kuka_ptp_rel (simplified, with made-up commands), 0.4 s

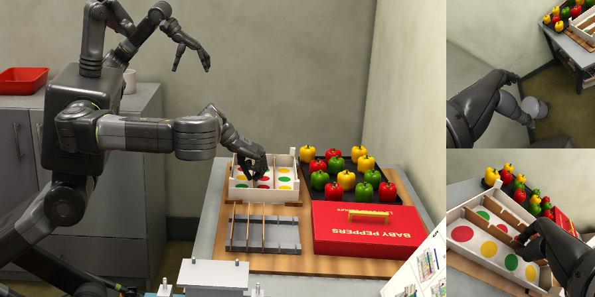R joints 106 29 -102 117 48 -81 98, 514 -56 847, 11 2 -99, 99 -6 11, 2, tips 14 37 124, 20 55 126, 8 54 125, -9 40 61, -20 36 57. L joints -45 81 103 123 97 -100 24, 324 433 1051, 0 0 -100, -100 0 0, 96, tips 15 12 123, 21 -106 124, 4 -106 125, -13 -107 122, -28 -104 102. Torso joints 182. Base. Camera 368 -1514 1517, 4 93 -37, 100 -4 1

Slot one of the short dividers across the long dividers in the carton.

R: PTP_REL {A1 1.34, A2 0.34, A3 1.31, A4 0.10, A5 2.02, A6 -0.65, A7 -1.20}
R: GRIP(22.1)
R: SET_thumb({thumb_x 0.9, thumb_y -7.2, thumb_z 0.0})
R: SET_index({index_x 2.3, index_y 10.1, index_z -1.2})
R: SET_middle({middle_x -0.1, middle_y 10.2, middle_z -0.1})
R: SET_ring({ring_x -0.8, ring_y 0.0, ring_z 3.5})
R: SET_little({little_x -1.3, little_y 1.0, little_z 0.6})
